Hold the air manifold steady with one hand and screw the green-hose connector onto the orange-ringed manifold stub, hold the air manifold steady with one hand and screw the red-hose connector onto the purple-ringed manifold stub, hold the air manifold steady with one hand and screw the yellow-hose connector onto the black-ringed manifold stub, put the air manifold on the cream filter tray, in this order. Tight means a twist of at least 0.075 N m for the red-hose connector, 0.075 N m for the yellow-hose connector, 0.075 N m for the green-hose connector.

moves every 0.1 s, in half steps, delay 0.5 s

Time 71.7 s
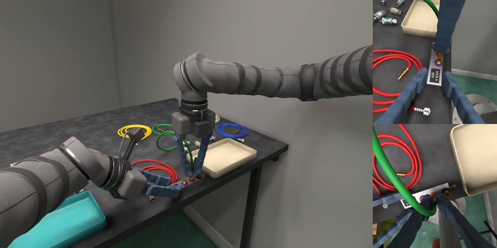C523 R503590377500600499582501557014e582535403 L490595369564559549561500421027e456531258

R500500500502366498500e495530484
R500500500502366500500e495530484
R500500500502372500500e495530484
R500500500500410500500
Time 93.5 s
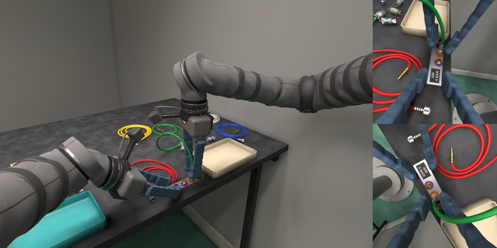C523 R503590377501600499452501587019e581543399 L490595369564559549561500421027e456531258

R500510498500474500500
hold
R500502500
hold
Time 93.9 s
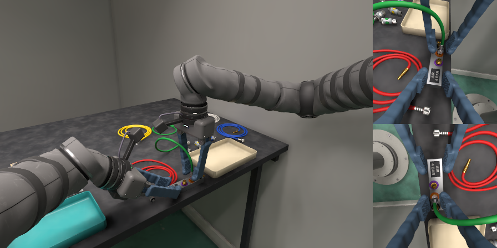C523 R503592377500600500427500569019e581545398 L490595369564559549561500421027e456531258

hold
R500500500500500500481
hold
hold
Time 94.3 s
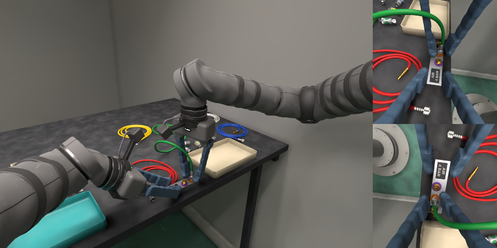C523 R503594377500600500418500558019e581548397 L490595369564559549561500421027e456531258

hold
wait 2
R500500500500514500500
R500500500500536500500
R500500500500558500500
